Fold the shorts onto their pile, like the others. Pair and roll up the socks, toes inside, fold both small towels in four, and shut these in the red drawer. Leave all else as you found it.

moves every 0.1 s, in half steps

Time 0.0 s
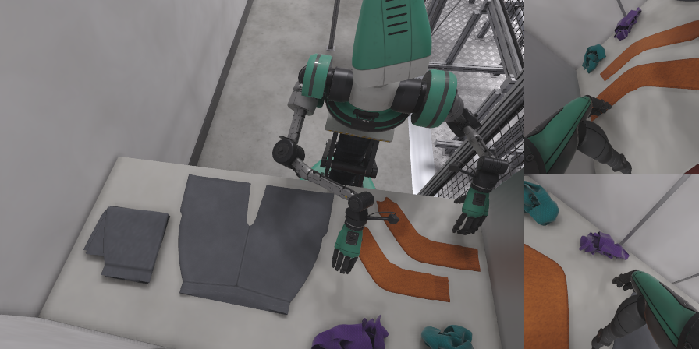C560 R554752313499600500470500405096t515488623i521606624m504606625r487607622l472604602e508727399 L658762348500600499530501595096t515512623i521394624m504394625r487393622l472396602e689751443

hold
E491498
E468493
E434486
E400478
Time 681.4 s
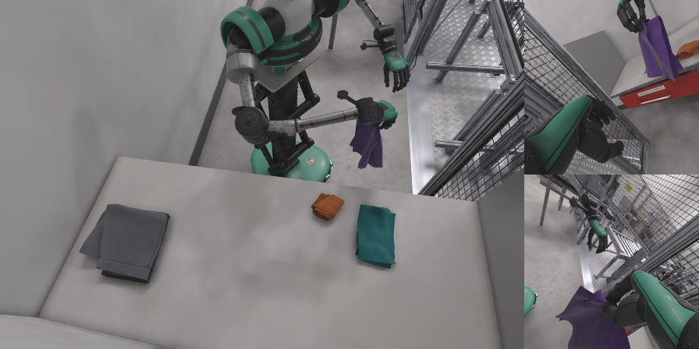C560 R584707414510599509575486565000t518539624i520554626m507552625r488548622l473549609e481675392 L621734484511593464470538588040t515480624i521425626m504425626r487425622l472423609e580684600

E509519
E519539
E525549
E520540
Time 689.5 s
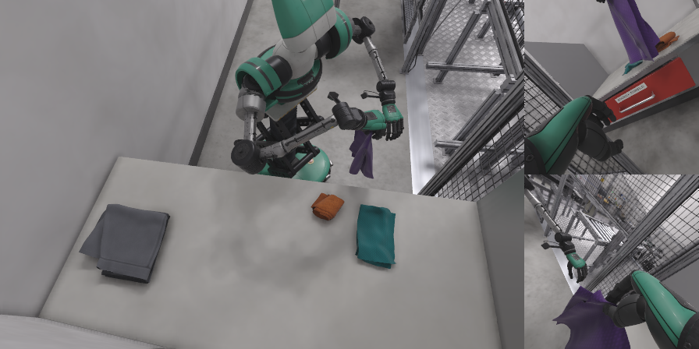C560 R579711408519598507591480535000t518539623i520554626m507552625r488548622l473549609e474704383 L621776449503587450494550586035t515478624i521429625m504428626r487428622l472426609e605732577

R488506489502522496500 L494504426490514498500
R490506488502522496500 L493508427490514501500
R490508488502522496500 L493512427491514502500
R488508486500522494500 L494516429491512502500
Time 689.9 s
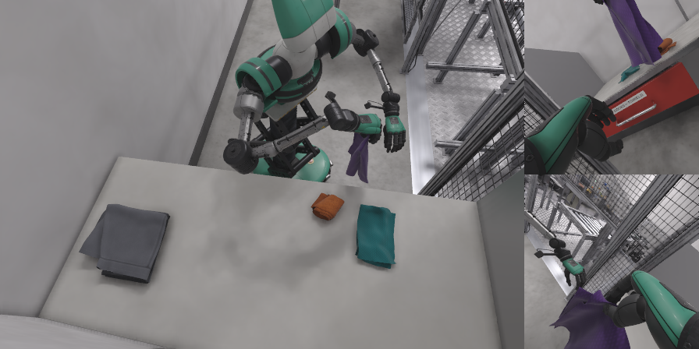C560 R577712405523597505595476520000t518539623i520554626m507553625r488548622l473549609e468704383 L620778434497584445503555584035t515478625i521429625m504428626r487428622l472426609e609740564

R488508489500522494500 L491520428490512501500
R488506489500522494500 L491526431492512499500
R489506491502522496500 L491530431492510499500
R488506489500522497500 L491532434493510501500
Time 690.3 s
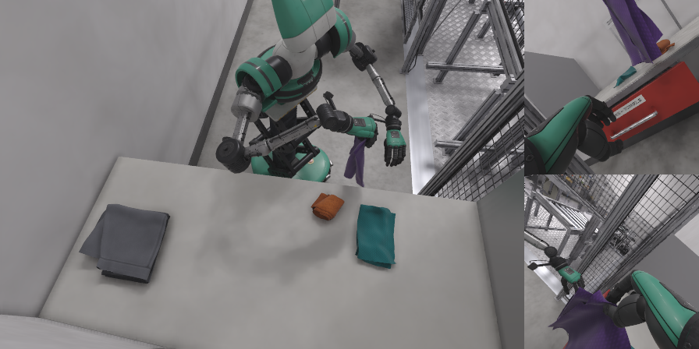C560 R574714402527596501596473505000t517539623i520554626m507553626r488548622l473549609e461704385 L618783419493580441509560580035t515478625i521429625m504428626r487428622l472426609e607750550

R491506489499520496500 L490532437493510501500
R492506491499518496500 L493530443493510501500
R492506494500516497500 L492530451493508501500
R493504495500512497500 L494522463494506500500
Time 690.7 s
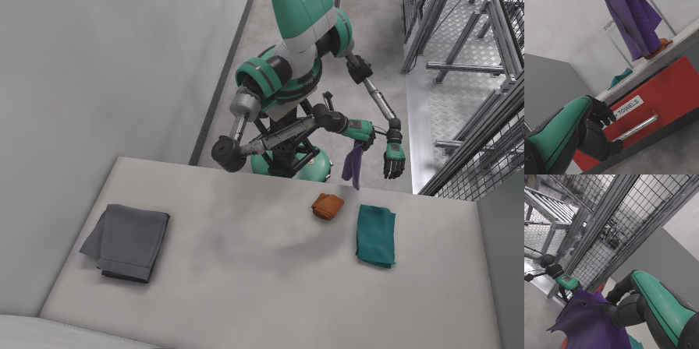C560 R573715400530596498595470494000t517539623i520554626m507553626r488548622l473549609e458704386 L617789409488578438514563576035t515478625i521429625m504428626r487428622l472426609e602757535

R495502497500508497500 L495516476
L498506489
R500500500500502500500 L499502496500500500500
hold
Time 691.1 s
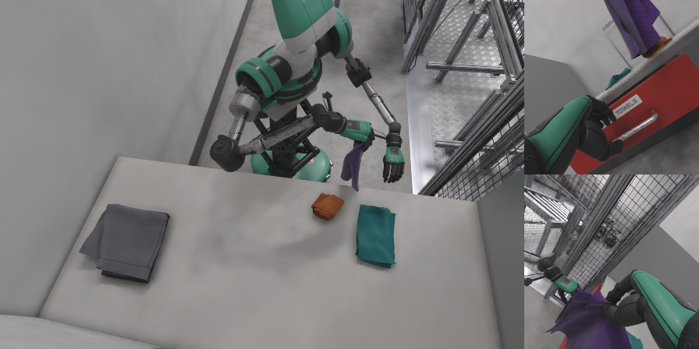C560 R572715400531595497595469490000t517539623i520554626m507553626r488548622l473549609e456704386 L616791405487577437515564575035t515478625i521429625m504428626r487428622l472426609e600759531

R500500500
hold
hold
L500500503
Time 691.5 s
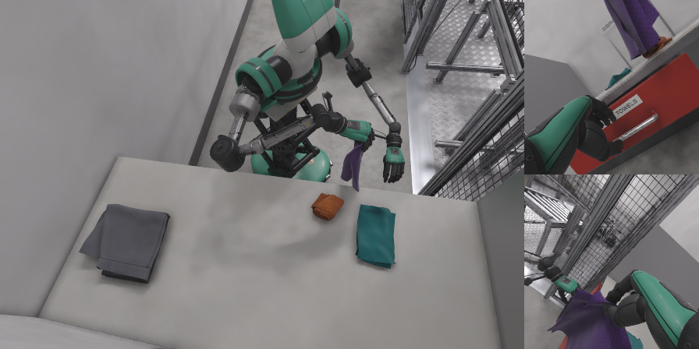C560 R572715400530595497595469490000t517539623i520554626m507553626r488548622l473549609e456704386 L616791405487577437515564575035t515478625i521429625m504428626r487428622l472426609e600759531

hold
hold
L500498500
hold
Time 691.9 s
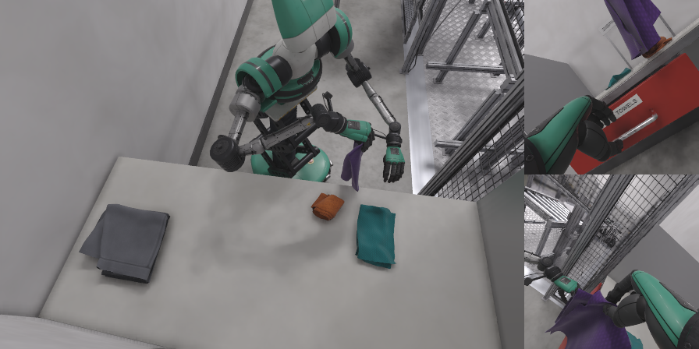C560 R572715400530595497595469490000t517539623i520554626m507553626r488548622l473549609e456704386 L616791405487577437515564575035t515478625i521429625m504428626r487428622l472426609e600759531

hold
hold
hold
hold
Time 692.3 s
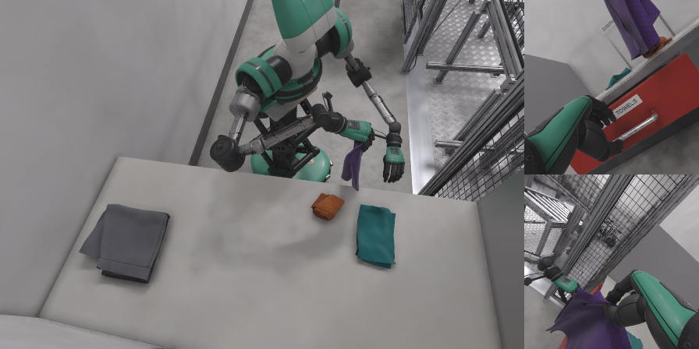C560 R572715400530595497595469490000t517539623i520554626m507553626r488548622l473549609e456704386 L616791405487577437515564575035t515478625i521429625m504428626r487428622l472426609e600759531

hold
hold
hold
hold
